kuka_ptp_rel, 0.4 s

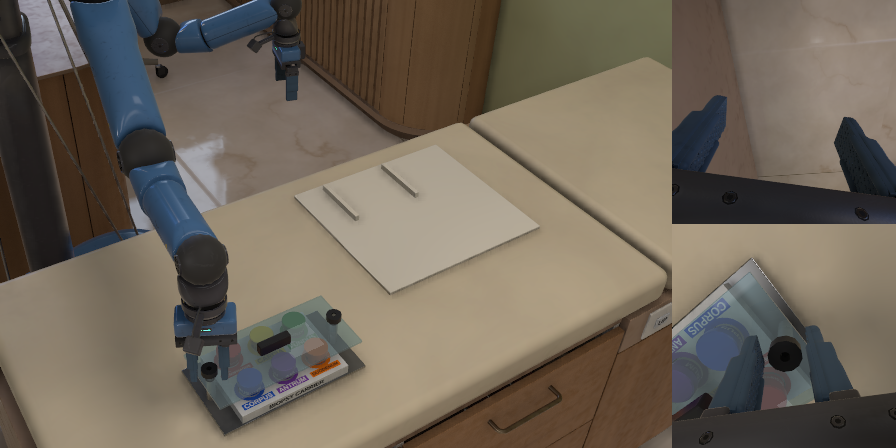R joints 83 51 50 -2 -96 -162, 150 -856 862, -2 -9 -100, -98 19 1, 38. L joints -18 22 93 0 -115 18, 529 67 816, 0 0 -100, 0 100 0, 94. Torso joints 598. Base. Camera 30 -1774 1925, 26 73 -63, 95 -30 4

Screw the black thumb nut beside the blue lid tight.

R: PTP_REL {A1 0.52, A2 3.85, A3 -7.65, A4 1.51, A5 -0.41, A6 -2.03}
L: PTP_REL {A1 -0.07, A2 -0.01, A3 0.06, A4 -0.04, A5 -0.03, A6 0.05}
